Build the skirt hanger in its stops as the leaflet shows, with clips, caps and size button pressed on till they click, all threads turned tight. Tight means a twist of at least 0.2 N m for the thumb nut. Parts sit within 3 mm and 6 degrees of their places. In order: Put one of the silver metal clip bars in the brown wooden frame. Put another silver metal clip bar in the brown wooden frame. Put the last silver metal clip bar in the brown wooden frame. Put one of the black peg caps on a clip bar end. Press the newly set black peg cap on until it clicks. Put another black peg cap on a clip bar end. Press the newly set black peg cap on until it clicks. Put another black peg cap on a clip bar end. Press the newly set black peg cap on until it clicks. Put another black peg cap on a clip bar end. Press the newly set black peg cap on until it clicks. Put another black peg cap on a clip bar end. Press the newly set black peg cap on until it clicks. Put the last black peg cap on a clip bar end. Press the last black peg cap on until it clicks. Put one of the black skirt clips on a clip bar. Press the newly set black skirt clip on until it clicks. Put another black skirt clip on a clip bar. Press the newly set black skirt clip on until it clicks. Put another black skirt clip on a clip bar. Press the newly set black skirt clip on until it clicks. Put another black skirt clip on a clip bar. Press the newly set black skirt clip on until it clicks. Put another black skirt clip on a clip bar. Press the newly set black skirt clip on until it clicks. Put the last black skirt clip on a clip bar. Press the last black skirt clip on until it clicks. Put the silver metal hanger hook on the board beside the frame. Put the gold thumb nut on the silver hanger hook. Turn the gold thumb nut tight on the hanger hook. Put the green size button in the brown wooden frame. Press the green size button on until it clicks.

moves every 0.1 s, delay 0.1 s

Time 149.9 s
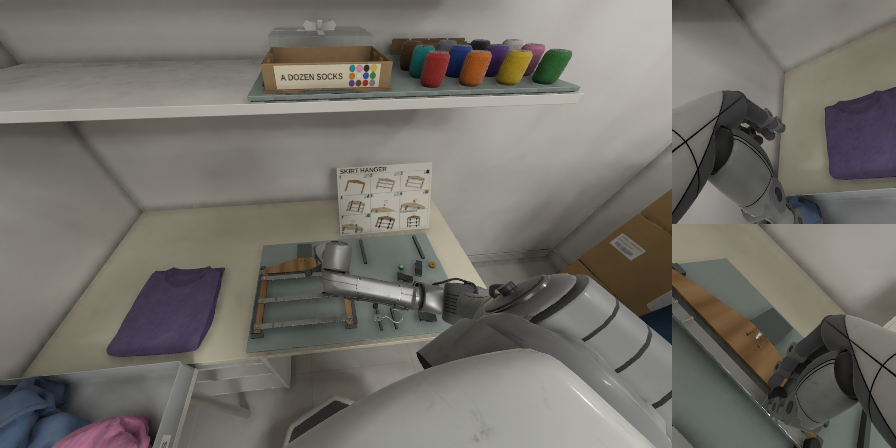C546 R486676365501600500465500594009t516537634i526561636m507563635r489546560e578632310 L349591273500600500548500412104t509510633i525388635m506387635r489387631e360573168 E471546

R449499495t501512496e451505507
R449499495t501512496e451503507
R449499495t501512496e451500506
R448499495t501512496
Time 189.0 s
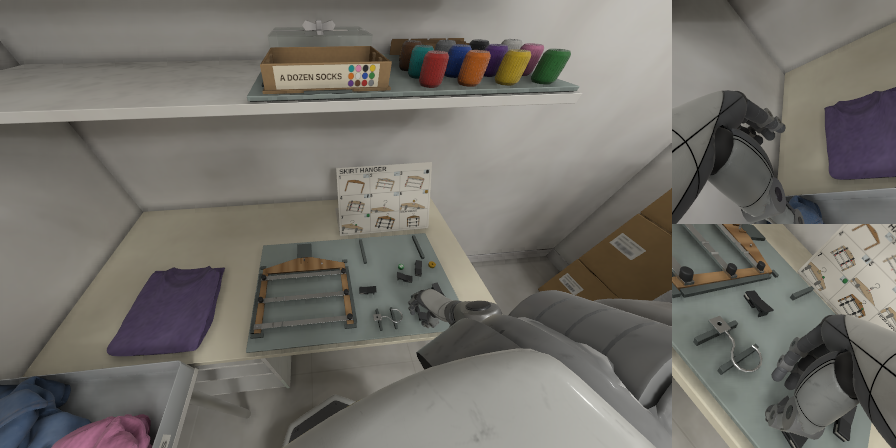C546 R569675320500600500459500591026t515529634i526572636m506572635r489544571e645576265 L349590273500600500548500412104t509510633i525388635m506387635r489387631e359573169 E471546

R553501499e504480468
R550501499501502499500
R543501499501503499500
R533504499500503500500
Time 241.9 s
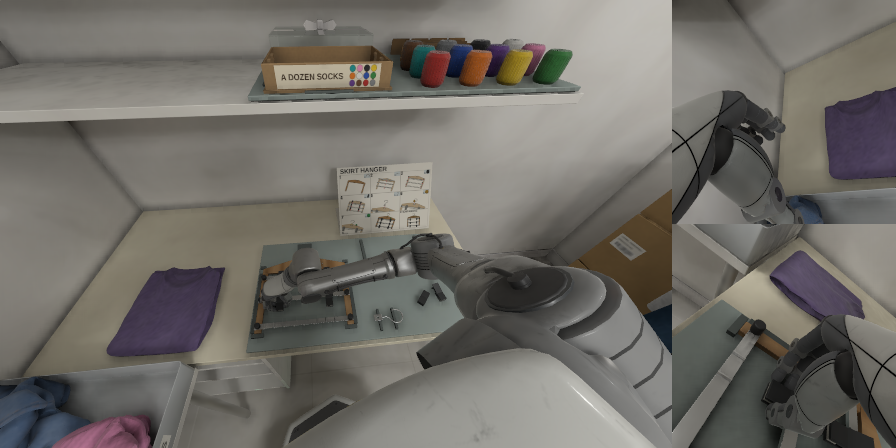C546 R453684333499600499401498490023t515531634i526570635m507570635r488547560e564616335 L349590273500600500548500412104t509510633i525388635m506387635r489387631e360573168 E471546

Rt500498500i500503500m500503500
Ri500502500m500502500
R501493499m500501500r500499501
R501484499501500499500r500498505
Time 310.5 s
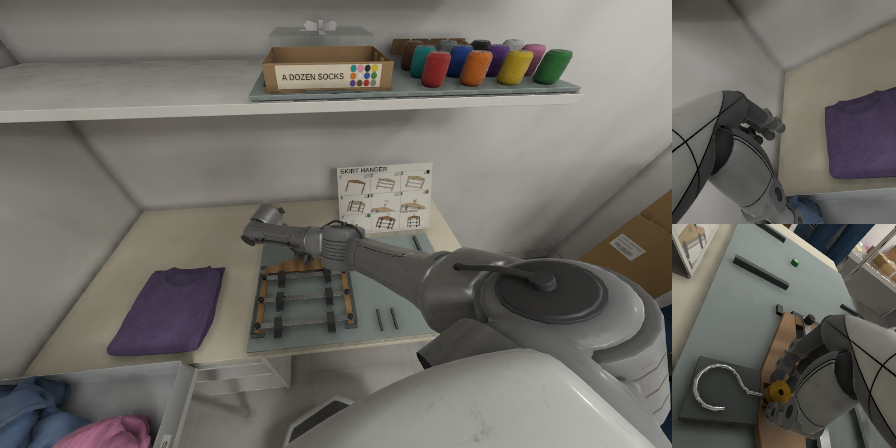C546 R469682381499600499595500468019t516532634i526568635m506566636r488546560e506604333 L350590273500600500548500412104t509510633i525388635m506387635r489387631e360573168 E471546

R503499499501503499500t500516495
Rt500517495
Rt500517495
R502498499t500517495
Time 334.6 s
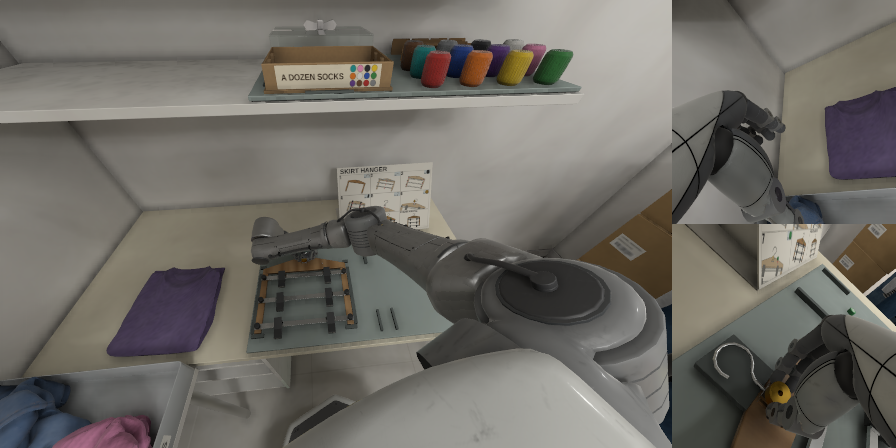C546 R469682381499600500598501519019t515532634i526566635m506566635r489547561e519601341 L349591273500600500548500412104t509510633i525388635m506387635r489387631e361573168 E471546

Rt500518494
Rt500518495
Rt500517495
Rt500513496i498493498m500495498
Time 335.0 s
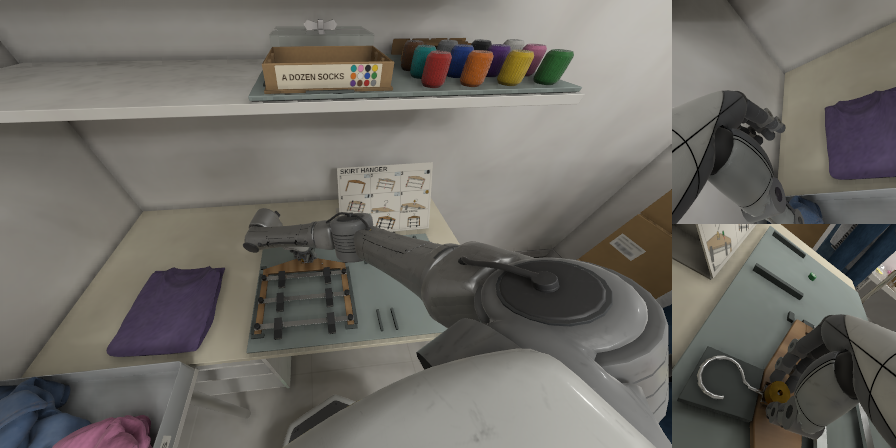C546 R469682380500600500599500490018t516532634i527567635m507566635r489547561e512601338 L350591273500600500548500412104t509510633i525388635m506387635r489387631e361573167 E471546

Rt500505499i499498500m500498500
R501498500500499500500t500500499i500501500m500501500
R501498500500497500500t500499500
R502498499500494500500e502497503
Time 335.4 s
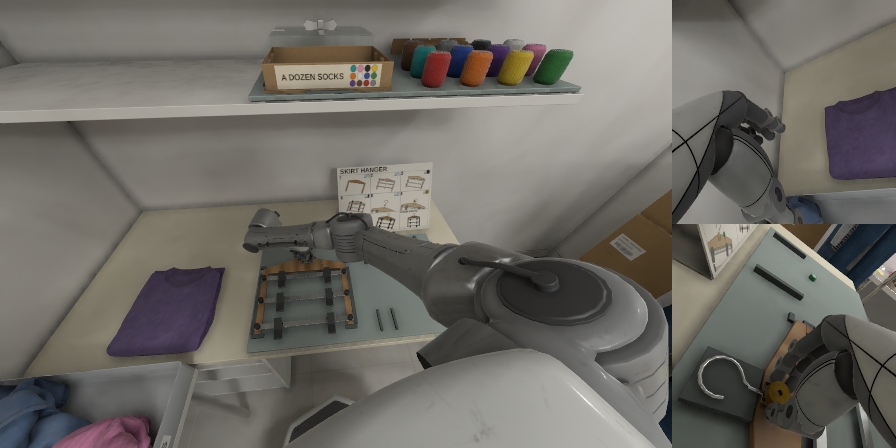C546 R469682381500600500600500491021t515531634i526568636m507568636r489547561e512601338 L349591273500600500548500412104t509510633i525388635m506387635r489387631e361573167 E471546

R502499499500486501500t500499500i500501499m500500499
R502499500500477501500t500497500i500503500m500503500
R502499500500466500500t499494500i500508500m500509500r500499503
R502499500500457500500t499494500i499507500m500510500r500498506e529494515
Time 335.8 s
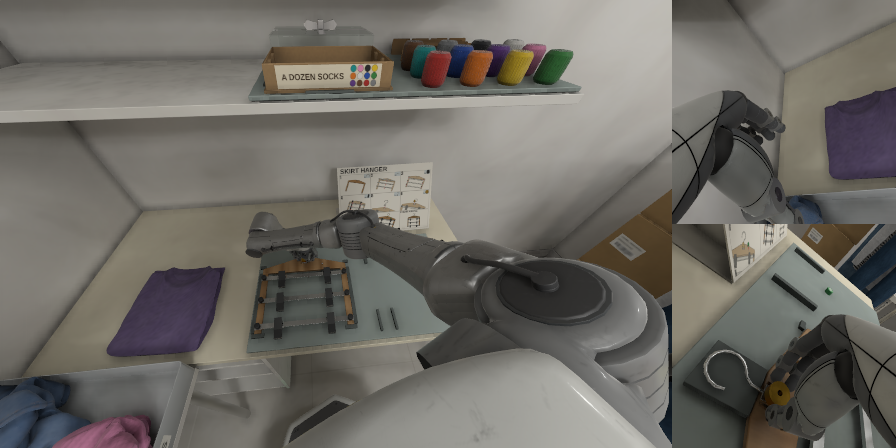C546 R469682381500600500599500512024t515529634i527570635m507569635r489547561e517601341 L349591273500600500548500412104t509510633i525388635m506387635r489387631e361573168 E471546

R502500500500453500500t500497500m500506500r500497507
R502500500500452501500m500501500r500498507
R501500500500452501500e534483516
R501499500500453501500r500500503
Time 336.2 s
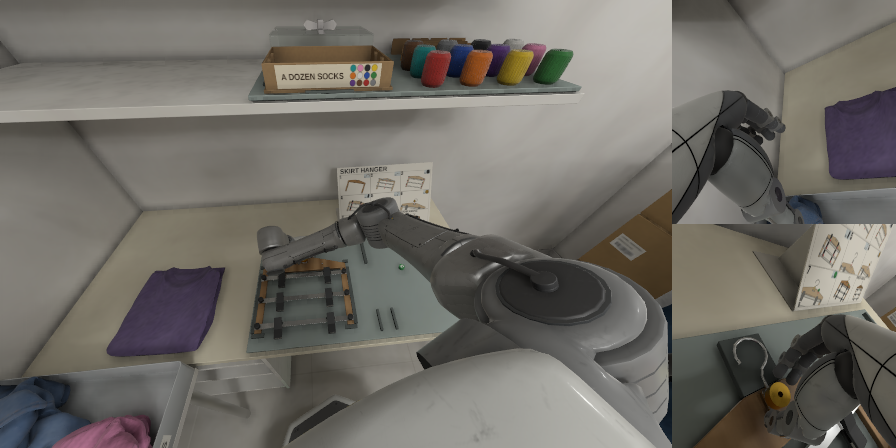C546 R469682381501600500570499572037t514524634i526577635m507578635r489543568e532597348 L349590273500600500548500412104t509510633i525388635m506387635r489387631e360573168 E471546

R501499500500453501500
R502500500499455501500e530480512
R502499500499472501500
R501498501500490501500
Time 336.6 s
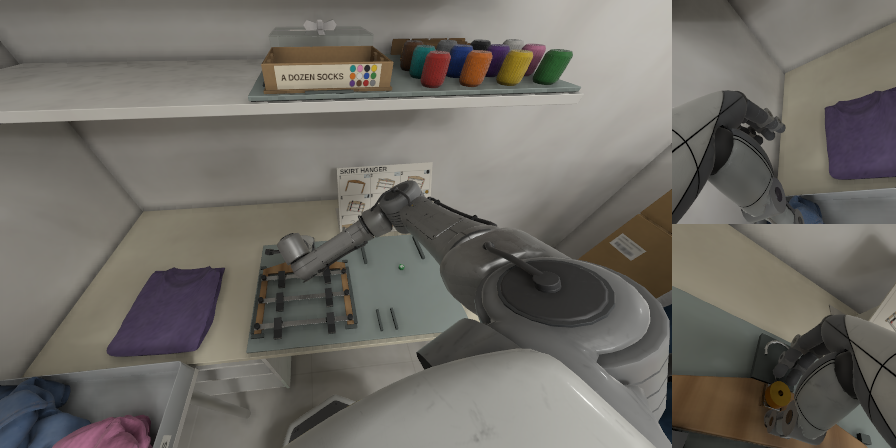C546 R469682381501600500507500600036t514524634i526577635m507577635r489543571e545589353 L349591273500600500548500412104t509510633i525388635m506387635r489387631e360573168 E471546

hold
R501499500
Ri500499500m500499500
R501500500t501504500i500496500m500496500
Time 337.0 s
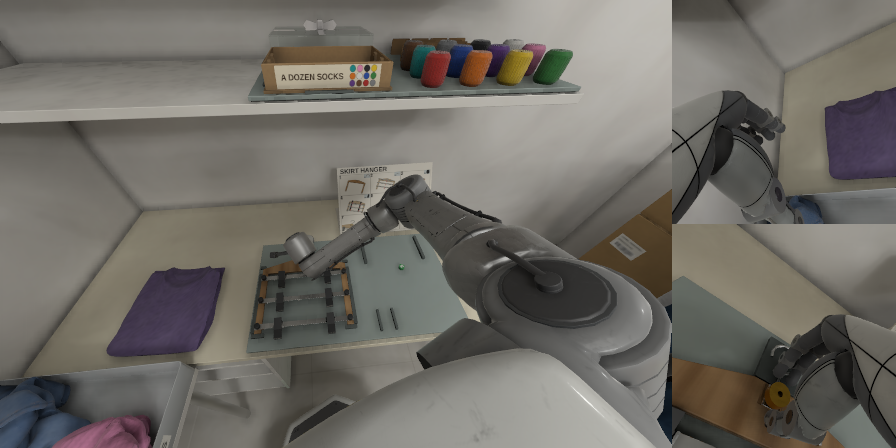C546 R469682381501600500498500600036t514524634i526577635m507577635r489543571e547587354 L349591273500600500548500412104t509510633i525388635m506387635r489387631e360573168 E471546

hold
Ri500496500m500496500
Rt500503500i500496500m500496500
R501499500i500496500m500496500
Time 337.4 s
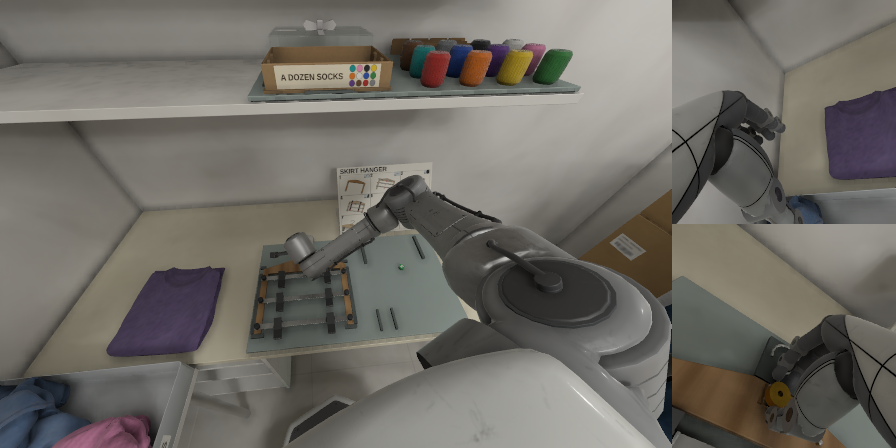C546 R469682381500600500498500600029t515528634i526573635m507573635r489543571e547588354 L349591273500600500548500412104t509510633i525388635m506387635r489387631e360573168 E471546

Rt500503500i500496500m500496500
Rt500498500i500496500m500496500
Ri500496500m500496500
Ri500496500m500495500
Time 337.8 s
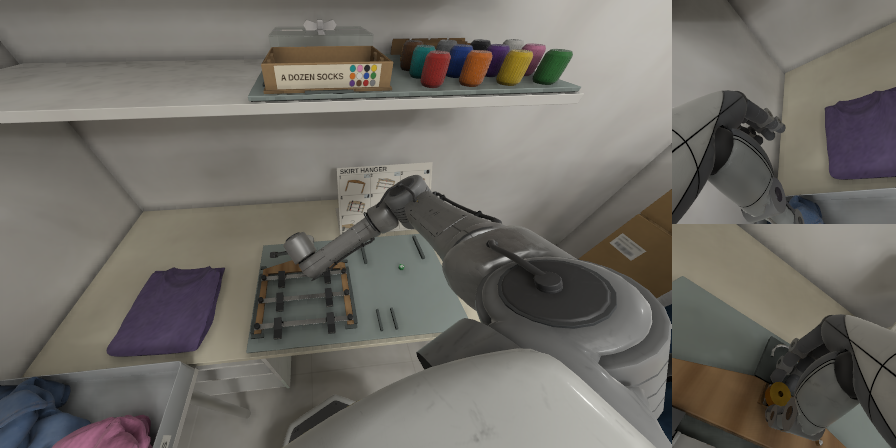C546 R469682381500600500498500600023t515529634i526568635m507568635r489543571e547588354 L349591273500600500548500412104t509510633i525388635m506387635r489387631e360573168 E471546

Rt500506499i499498499m500498499
Rt502520495i498493497m500493496r500500498
R501499499500501500500t503530490i498487495m499488493r500500497
R501499499500509500500t503528490m499487494r500500497
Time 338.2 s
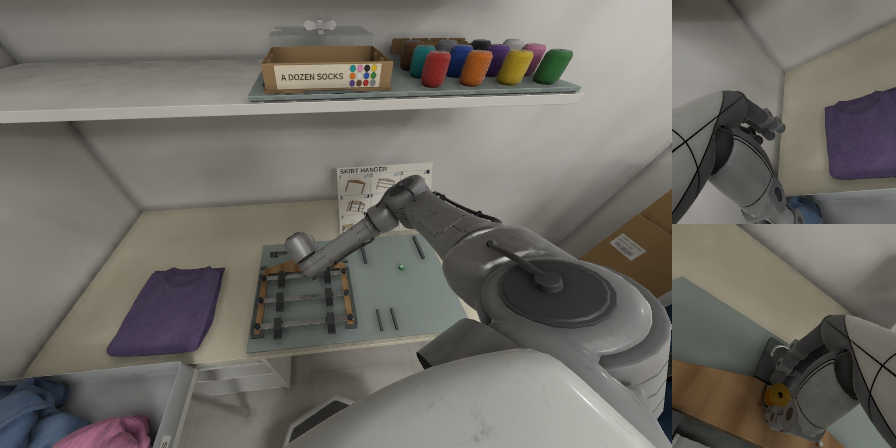C546 R469682381500600500498500600020t515530634i525566635m507566635r489543571e547588354 L349591273500600500548500412104t509510633i525388635m506387635r489387631e360573167 E471546

R501499500500517500500t502523492i498488496m500489495r500500497
R501499500500520500500t502524492i497487496m500488495r500500497
R501499499500520500500t502528490i497486495m500487494r500500497
R501499499500519500500t503532488i497484494m499485493r500501497e483507495
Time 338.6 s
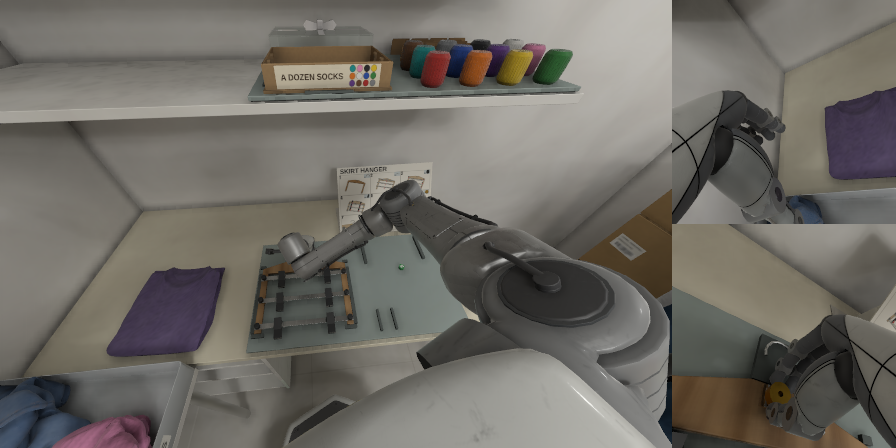C546 R469682381500600500518500598018t515531633i526565635m507565634r489544567e544591353 L349591273500600500548500412104t509510633i525388635m506387635r489387631e360573168 E471546

R501499499500518500500t503533487m499484493r500501497
R501499499500518500500t503533487r500501497
R501499499500517500500t503533486i497484493r500501497
R501499499500511499500t503533486
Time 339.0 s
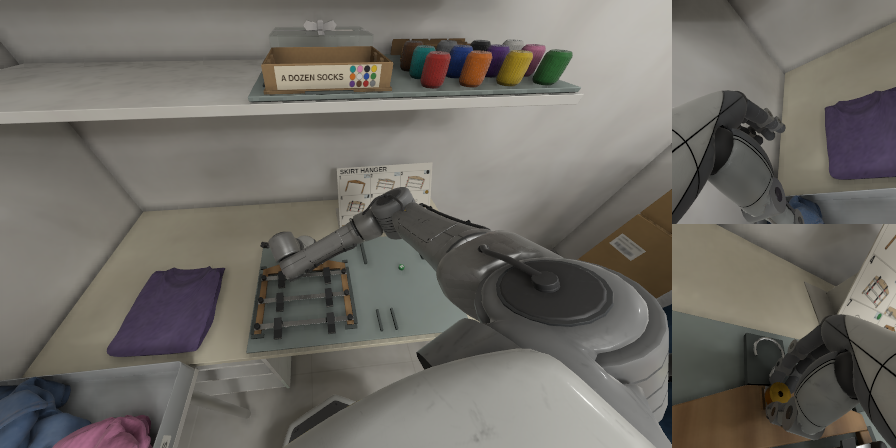C546 R469683381500600500544500590017t516532634i526565635m507566635r489545563e538594350 L349591273500600500548500412104t509510633i525388635m506387635r489387631e360573168 E471546

Rt503533487r500501499
Rt503532487i496484494r500501499
Rt503533487m499483492
R501499499500502501500t503533486
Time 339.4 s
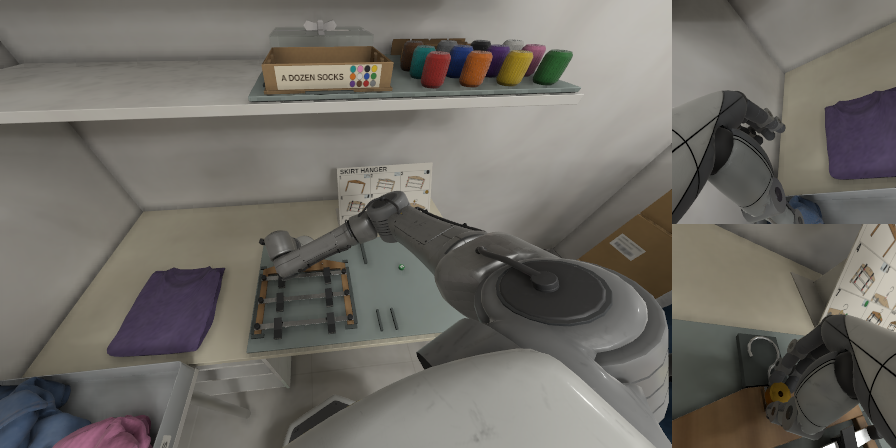C546 R469683381501600500552500585017t516532634i526565635m507566635r489546560e536595349 L349591273500600500548500412104t509510633i525388635m506387635r489387631e360573168 E471546

R501499499500508501500t503533486
R501499499500514500500t503533486e486504496
R501499499500517500500t503533487
R501499499500517500500t503533487
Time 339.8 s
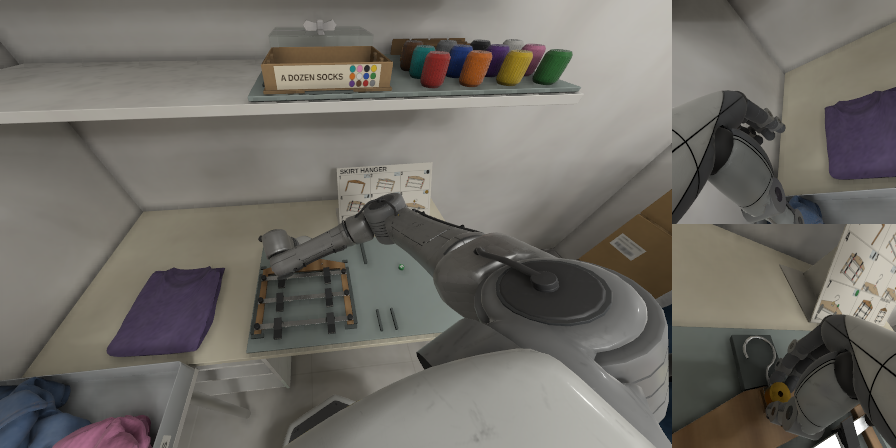C546 R469682381500600500563500578018t516532634i526565635m508566635r489546560e534596349 L349591273500600500548500412104t509510633i525388635m506387635r489387631e360573167 E471546

R501499499500511500500t503533487
Rt503533487
Rt503533487
Rt503533487
R501499499500502500500t503533487
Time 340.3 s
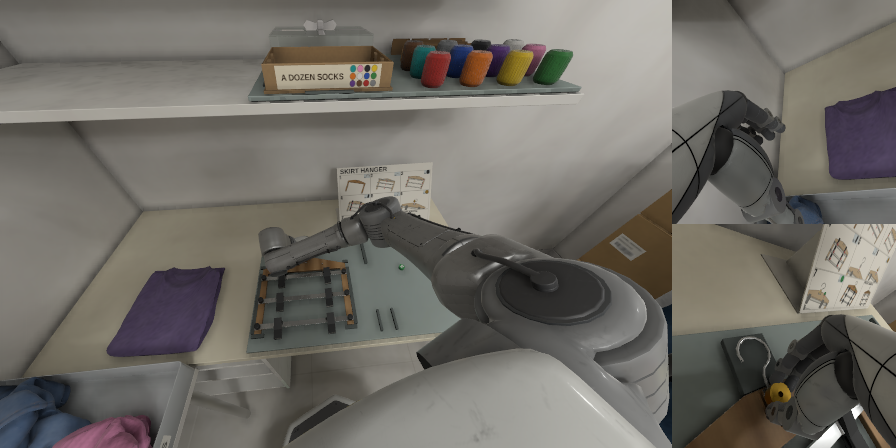C546 R469682381500600500572500569018t516532634i526565635m508566635r489546560e531598347 L349591273500600500548500412104t509510633i525388635m506387635r489387631e360573167 E471546

R501499499500508500500t503533486
R501499499500515500500t503533487
R501499499500518500500t503533487
R501499499500518500500t503533486i497485494e483503494
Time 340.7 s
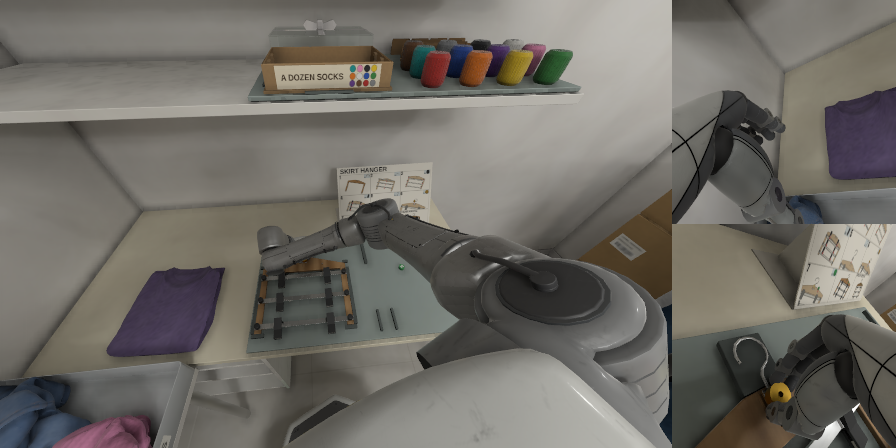C546 R469682381500600500579500562018t516532634i526565635m508566635r489546560e529599346 L349591273500600500548500412104t509510633i525388635m506387635r489387631e360573167 E471546

R501499499500512500500t503533486
Rt503533486
Rt503532487m498480491
Rt503532487
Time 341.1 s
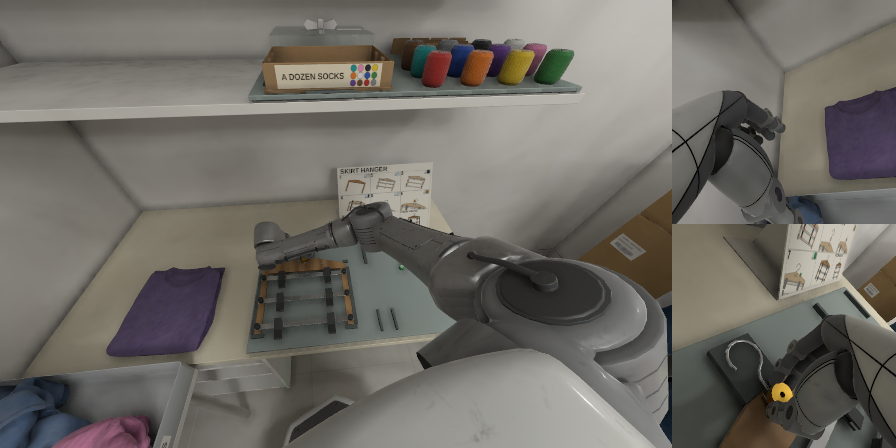C546 R469682381500600500588500548017t516533633i527563635m508568635r489546560e525599344 L349591273500600500548500412104t509510633i525388635m506387635r489387631e361573167 E471546

R502499498500502500500t503532487
R502499498500508500500t503532487i496487495m496480490
R502499497500514500500t503532487
R502500497500517500500t503532487
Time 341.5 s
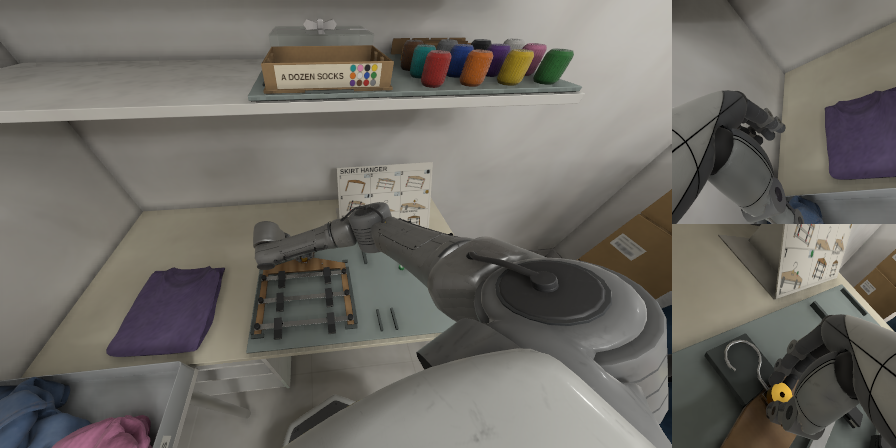C546 R469682381500600500590500544017t516533633i526563635m508568636r489546560e524600344 L349590273500600500548500412104t509510633i525388635m506387635r489387631e360573167 E471546

R502499496500516500500t503531487
R503499496500511500500t502531487i497486494m502481491
Rt502531487
Rt502531487
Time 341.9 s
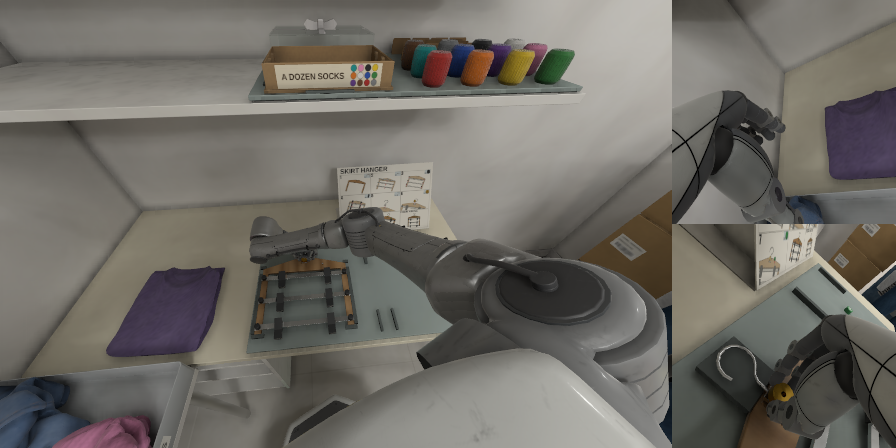C546 R469682381500600500597500525016t516533633i526563635m504567635r489546560e520601341 L350591272500600500548500412104t509510633i525388635m506387635r489387631e361573167 E471546

Rt502531487i496487495
R502498499500500500500t502531487m500480490
Rt502531487
Rt501531487
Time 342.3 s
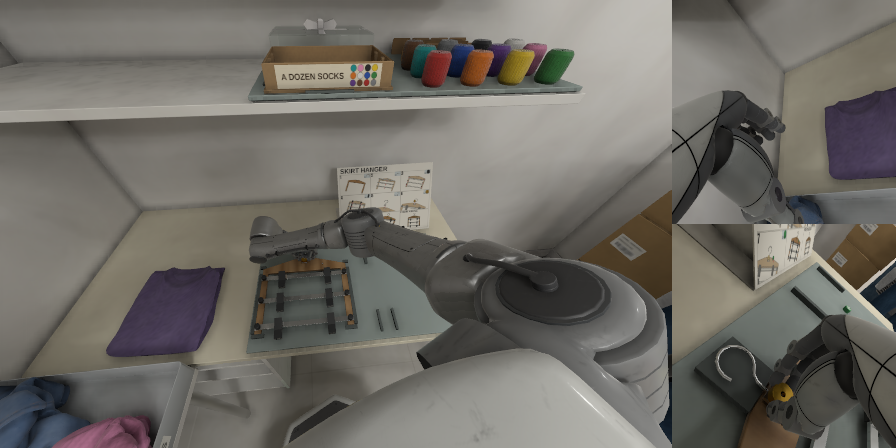C546 R469682381501600500597499525016t516533633i527563635m506568635r489546560e520601341 L350591272500600500548500412104t509510633i525388635m506387635r489387631e361573167 E471546

Rt501531487
R501499499500500500500t501531487
Rt501531487
Rt501531487
Rt501531487
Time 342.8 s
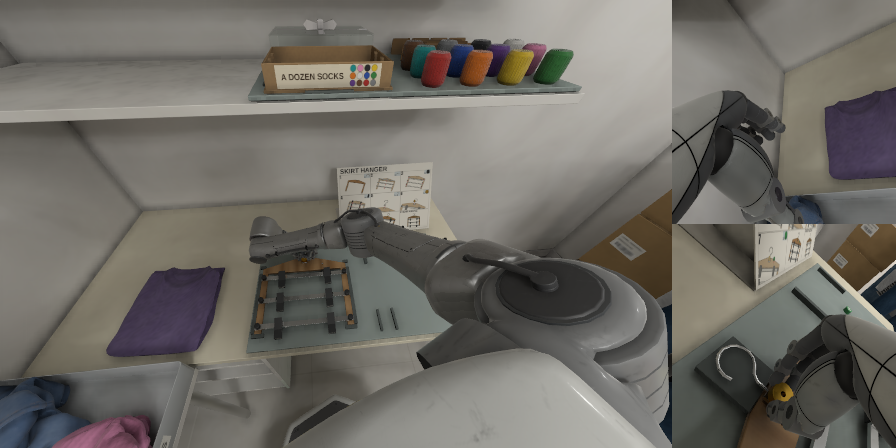C546 R469682381501600500597499526016t516533633i527563635m506568635r489546560e519601342 L349590273500600500548500412104t509510633i525388635m506387635r489387631e361573167 E471546

Rt501529489i497487495
R502499498t500515496i498494498m500490496
R502499497500502501500t500499500i500501500m500499500
R502499497m500501500
Ri499501500
R502500498t500500499m500501500
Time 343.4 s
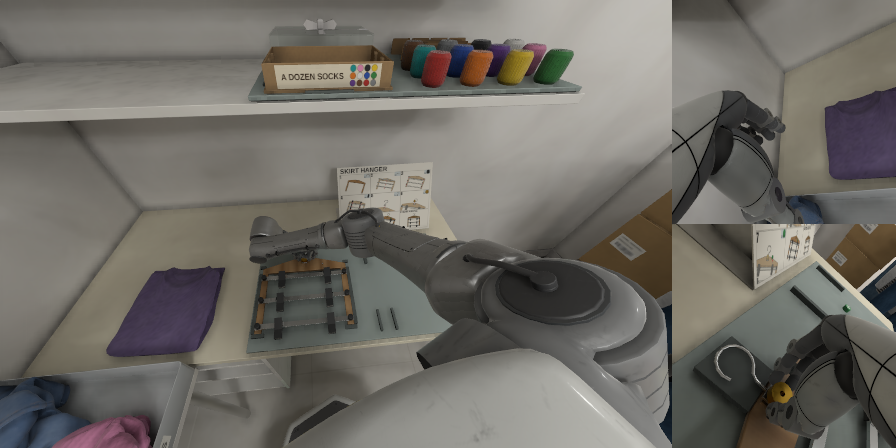C546 R469682381500600500597500524020t515531634i528566635m506569636r489546560e520601341 L349591273500600500548500412104t509510633i525388635m506387635r489387631e361573167 E471546

Rt500499500i499500500m500501500
Rt499495500i499504500m500505500r500500501
Rt499492500i500510499m500507499r500498505
Rt499494500i499511499r500497507
Rt500498501i499507500r500497507
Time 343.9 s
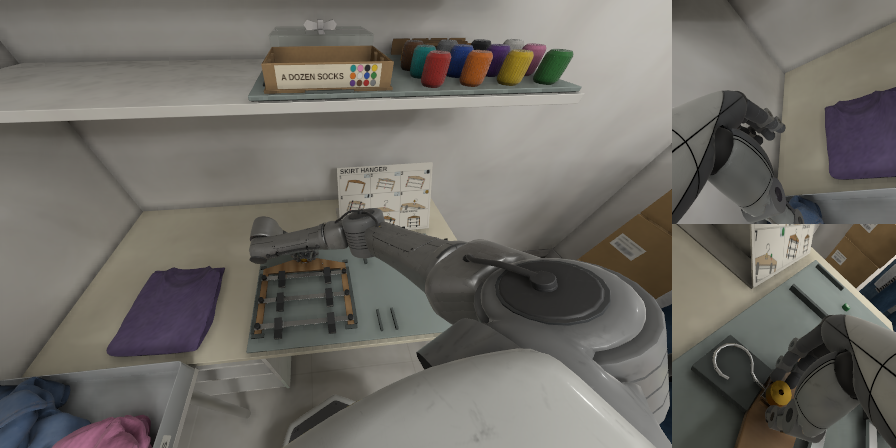C546 R469682381500600500597500524030t515527633i527571635m506574636r489546562e520601342 L349591273500600500548500412104t509510633i525388635m506387635r489387631e360573168 E471546

Ri499501501r500499506
R503499500
Rm500499500r500501503
hold
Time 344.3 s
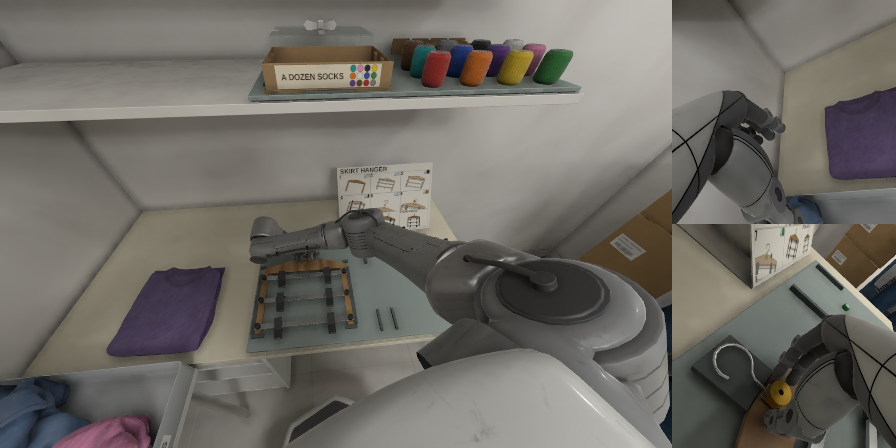C546 R469682381500600500597500524037t514525634i526577636m506577635r489543570e520601342 L349591273500600500548500412104t509510633i525388635m506387635r489387631e360573168 E471546

hold
R503490499t500502500i500498500
R507481499t500504499
R519482499t501509498i500495499m500497499r500500498
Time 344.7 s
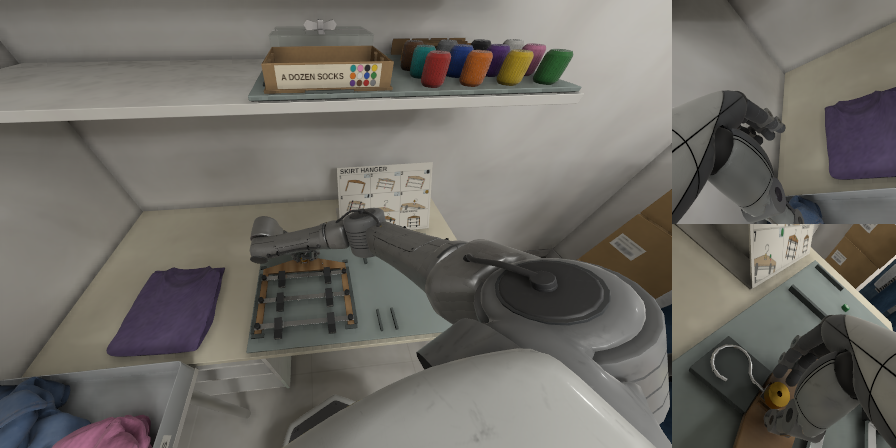C546 R470681381500600500597500524035t514525634i526576636m506576635r489544571e521601342 L349591273500600500548500412104t509510633i525388635m506387635r489387631e361573168 E471546

R533488498t500501500i500499500m500501501r500499500
R545494497499499500500t500498501m500499501e545499510
R551498496i500502500r500500501e549498508
R552499496500499500500e549497505
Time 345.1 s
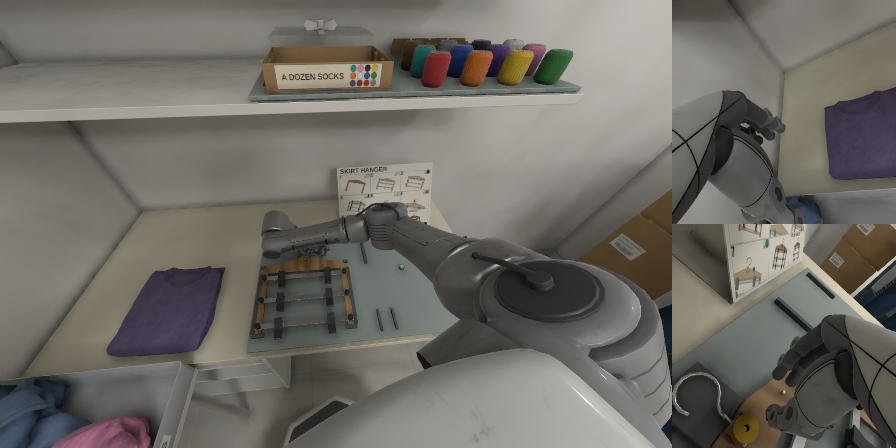C546 R482675380500600500597500525030t515529634i526574636m506576636r489543571e537600347 L350591273500600500548500412104t509510633i525388635m506387635r489387631e361573168 E471546

R552500496t500499500e548497502
R552500496499499499500e547495500
R552500496499499499500e546494498
R552499496e545492496
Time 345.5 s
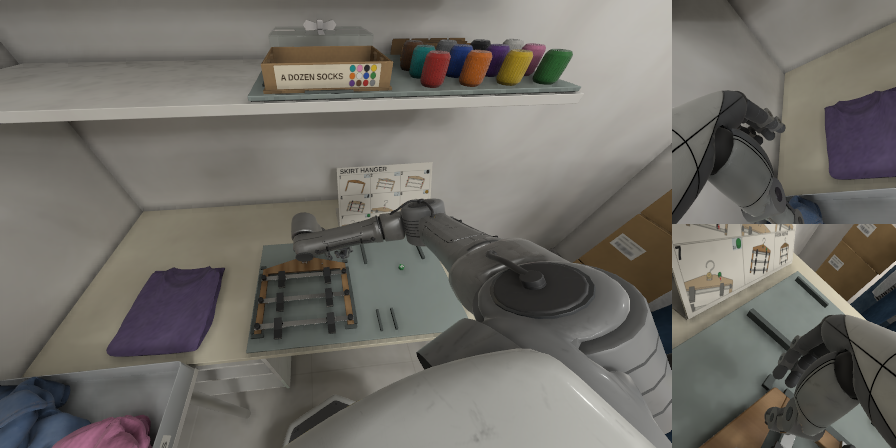C546 R504675378500600500596500526032t515527634i526575635m506575636r489543571e559598348 L349591273500600500548500412104t509510633i525388635m506387635r489387631e360573168 E471546

R552500496500499500500e544490494
R552500496e543488493
R552500496499499499500e542486491
R551499496e540485490
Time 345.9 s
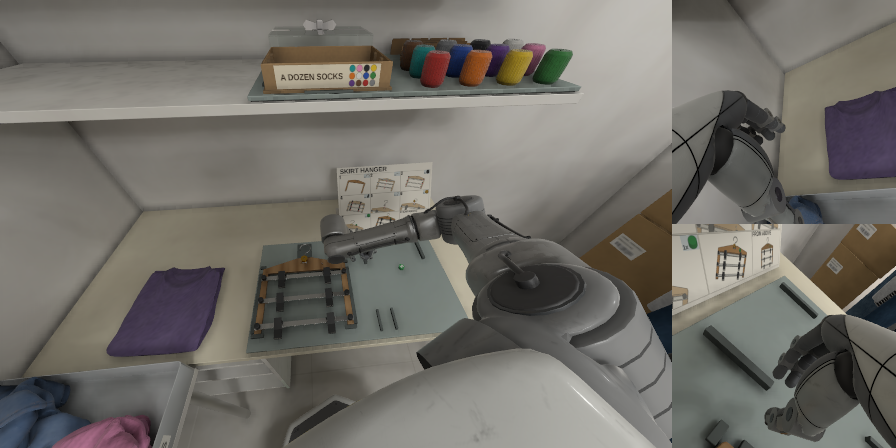C546 R526675377500600500596500528032t515527634i526575635m506575636r489543571e579594346 L349590273500600500548500412104t509510633i525388635m506387635r489387631e360573168 E471546

R551499496500499500500e539484488
R552500496500498500500e538482487
R551499497e535480487
R545500496500499500500e528483488
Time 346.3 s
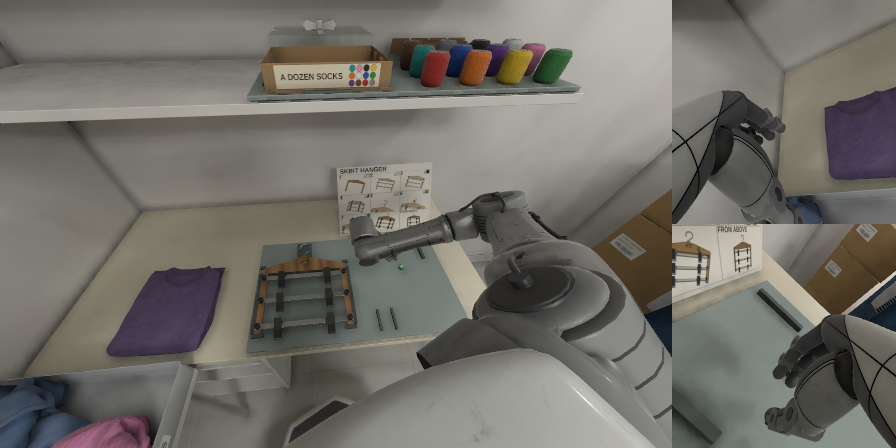C546 R548675375500600500595500530032t515527634i526575635m506575636r489543571e597586340 L349590273500600500548500412104t509510633i525388635m506387635r489387631e360573168 E471546

R537502497
R525506498
R515508498
R507505499500499499500
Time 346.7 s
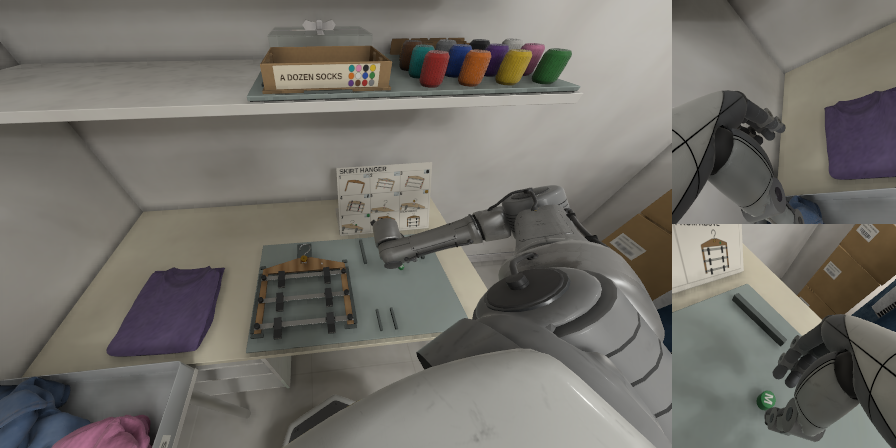C546 R563677375500600500595500531032t515527634i526575635m506575636r489543571e607581336 L349590273500600500548500412104t509510633i525388635m506387635r489387631e360573168 E471546

hold
hold
hold
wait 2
R500500499
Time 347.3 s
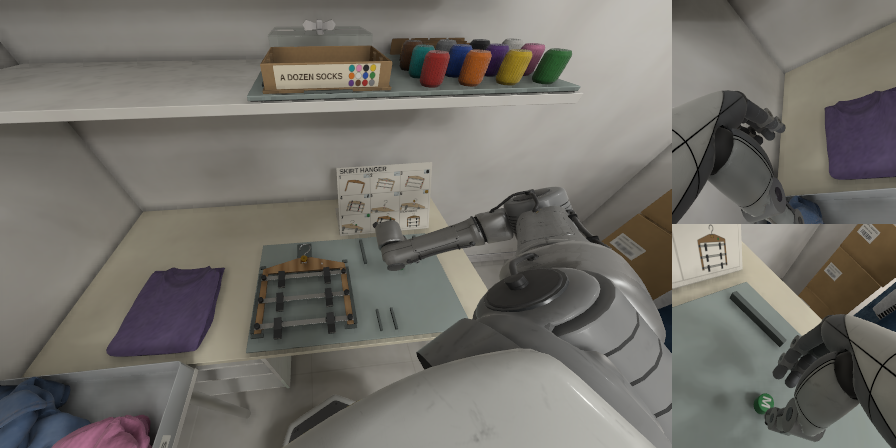C546 R565678374501600500595499532032t515527634i526575635m506575636r489543571e608581335 L349590273500600500548500412104t509510633i525388635m506387635r489387631e360573168 E471546

R499500499
hold
hold
hold
R500508499t501504500i500497500m500496500
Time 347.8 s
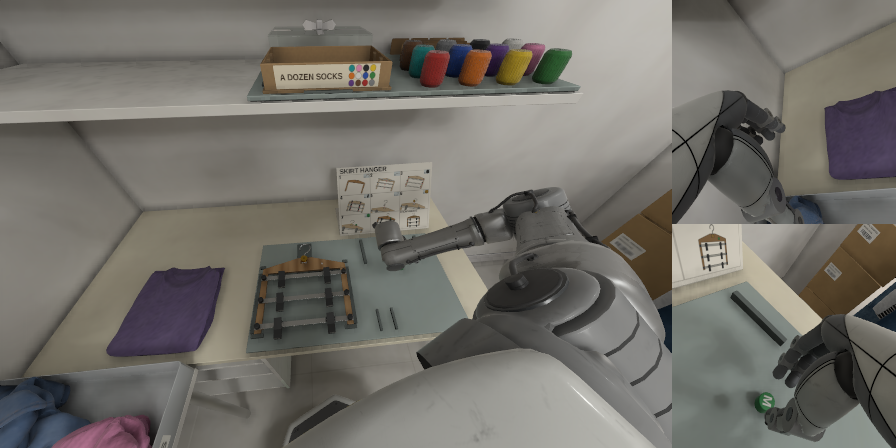C546 R565678374501600500595499532032t515527634i526575635m506575636r489543571e608581335 L349590273500600500548500412104t509510633i525388635m506387635r489387631e360573168 E471546

R500517499t501506500i500496500m500494500
R500518499i500496500m500494500
R501512500t501505500i500496500m500494499
R500506499t501504500i500496500m500494499
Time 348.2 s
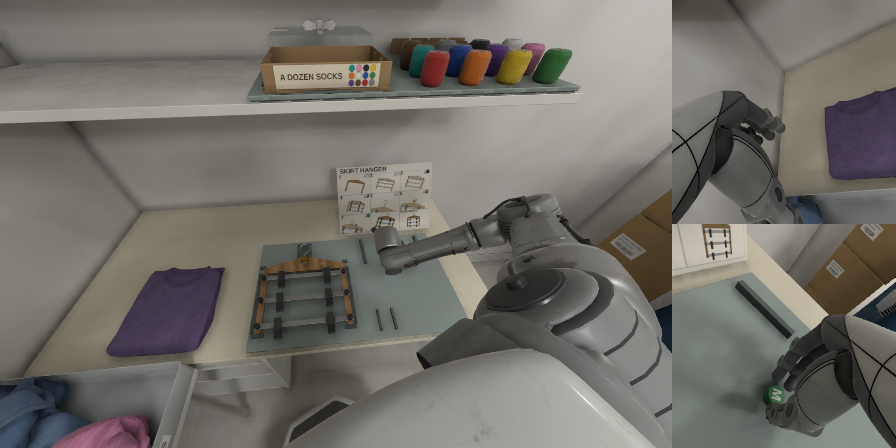C546 R565685374501600500595499532022t516532634i526571635m506569636r489543571e606585335 L349590273500600500548500412104t509510633i525388635m506387635r489387631e360573168 E471546

Rt501504500i500496500m500495500
Rt500499500i500495500m501500500
R501500500i500495500
R501500500t501504499i500499500m500498499
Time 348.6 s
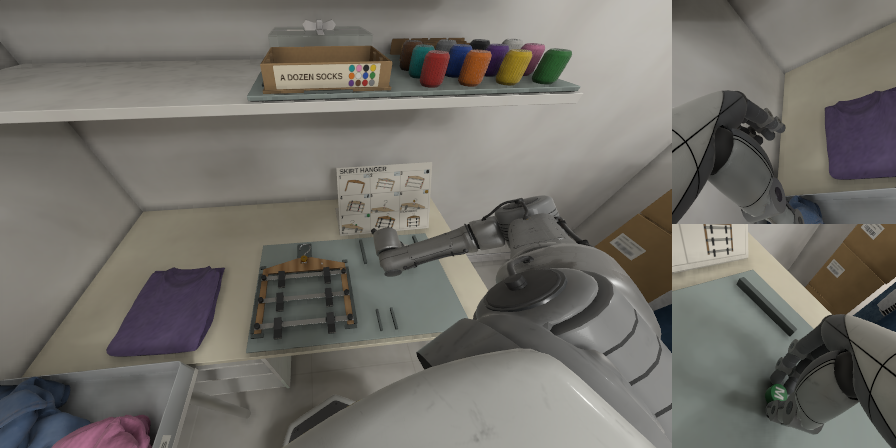C546 R565686374501600500595499532017t516533635i526566636m507566636r489543571e605586335 L349590273500600500548500412104t509510633i525388635m506387635r489387631e360573168 E471546

Rt501512497i499499499m499495498r500500498
R501498499t501510498i499500499m499496499r500500497
R501493499500499500500t501510498i499497499m500495499r500500497
R499486500500495501500t501510497i499495498m500494498r500500497
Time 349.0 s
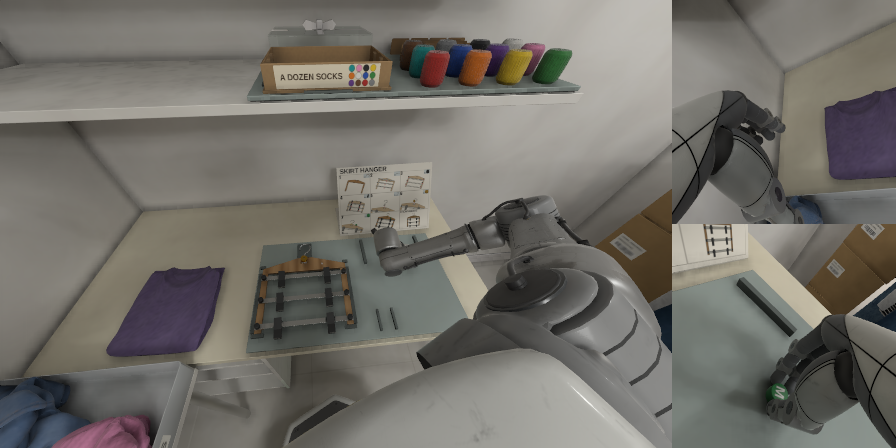C546 R565685374501600500595499532015t516535634i525567635m506566635r489544569e606586334 L349590273500600500548500412104t509510633i525388635m506387635r489387631e360573168 E471546

R493479500500485501500t501510497r500500497e507482502
R486476500500474500500t501510497r500500497e507480503
R471481500500465500500t501511497m500493497r500501497e502487504
R458491500500459500500t501512497i499494499r500501497e496496505
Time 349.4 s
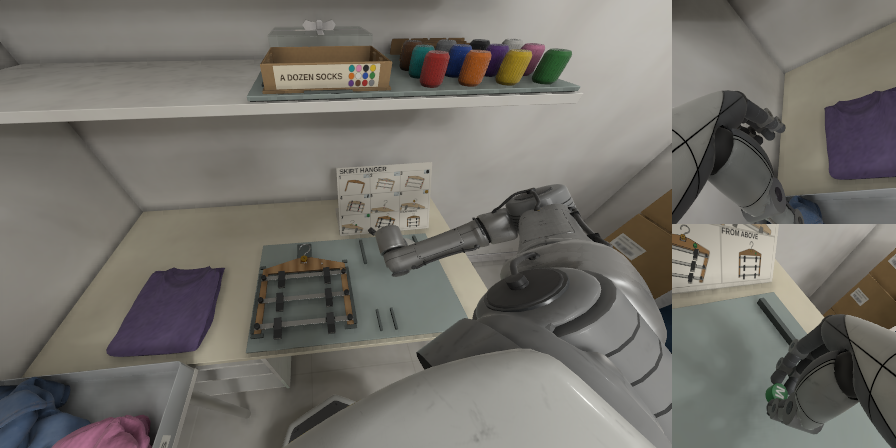C546 R560677375501600500582499557015t516535634i525567635m507565636r489544565e608579335 L349590273500600500548500412104t509510633i525388635m506387635r489387631e360573168 E471546

R451496502500457500500t501514496m500492497r500501497e491500507
R450499502500456501500t501514495i499493498r500501497e491500507
R450500501500456501500t501514496e491500507
R450500501500457501500t501514496r500501498e490499508
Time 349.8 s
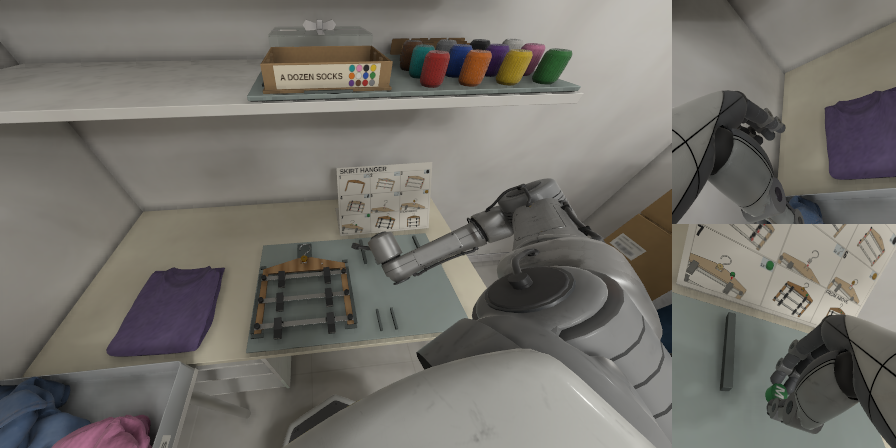C546 R539675375501600500531500595014t516536634i525566635m507565636r489545562e606578338 L349590273500600500548500412104t509510633i525388635m506387635r489387631e360573168 E471546

R450500501500456502500t500514496r500501499e488496510
R449499501500456502500t500514495i499494498e486496511
R449499501500456501500t500514495e483495513
R450499502500457501500t500514495e477494516
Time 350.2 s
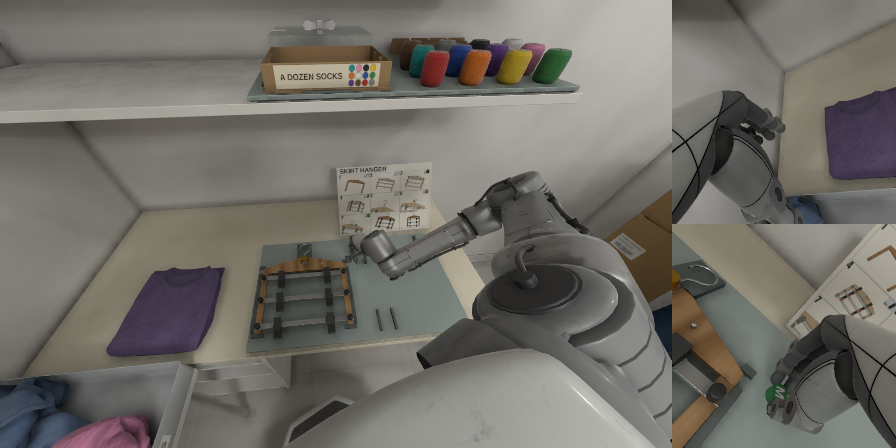C546 R517675376501600500467500594014t516535634i526566635m507565636r489546560e600577342 L349590273500600500548500412104t509510633i525388635m506387635r489387631e360573168 E471546

R450499502499456501500t500514496e473492518
R451499502499456501500t500514496m499492496e465490521
R455500502499456502500t500514496e460487522
R463502502499459501500t500514496
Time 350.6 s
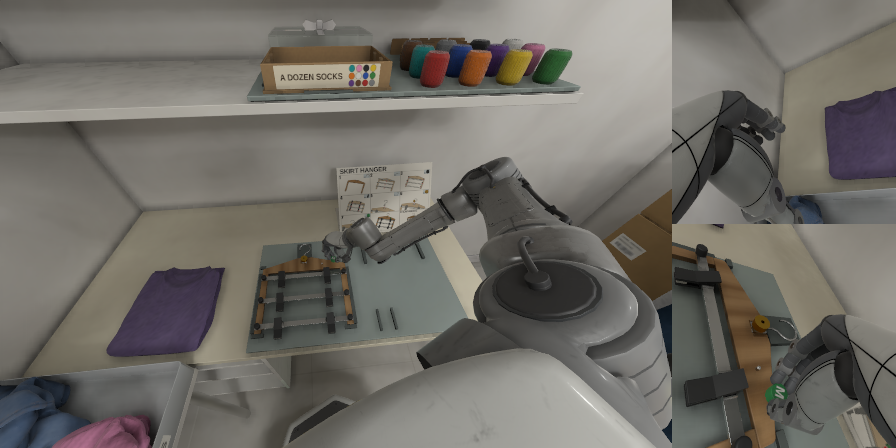C546 R496676377501600501416500554014t516535634i526566635m506565635r489546560e589574350 L349590273500600500548500412104t509510633i525388635m506387635r489387631e360573168 E471546

R476506502499467501500t500514496
R487508501500477501500t500514496
R495505500500488501500t500514496
R500501500t500514496
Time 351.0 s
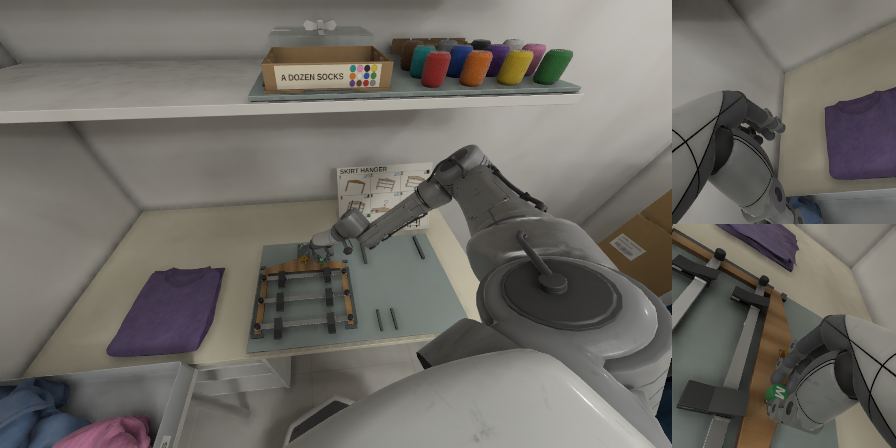C546 R487679377500600501401500513014t516535634i526566635m506564635r489546560e574570356 L349591273500600500548500412104t509510633i525388635m506387635r489387631e360573167 E471546

Rt499512497i499495499m500494498
Rt499510497i499496499m501495498
R501500500500499500500t499510497
R501503500500495500500t499510497
